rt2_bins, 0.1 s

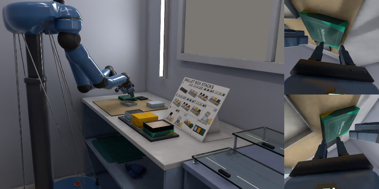R 527 371 66, 35 62 -70, -42 78 47, 32. L 503 479 68, 57 -20 -80, -7 95 -30, 51. Base. Camera 95 -1645 513, 25 95 -21, 97 -25 1

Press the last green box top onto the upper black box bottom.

0 128 128 123 128 128 128 168 128 128 123 128 128 128 117 128 128 128
